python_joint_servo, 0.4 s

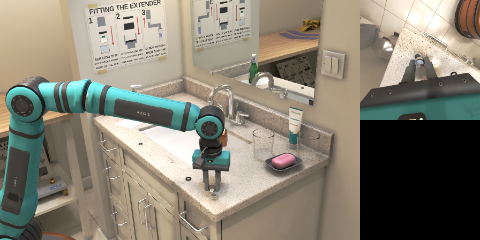R joints -4 14 89 0 77 -84, 791 45 41, 0 0 -100, -100 4 0, 24. Base. Camera 927 -971 733, -20 89 -41, 98 19 -6
arm.servo_j([-0.063, 0.236, 1.562, -0.003, 1.340, -1.470])
arm.gripper.move(0.024)
base.move(0.000, 0.000, 0.000)

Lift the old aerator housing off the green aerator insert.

arm.servo_j([-0.119, 0.180, 1.634, -0.003, 1.325, -1.415])
arm.gripper.move(0.021)
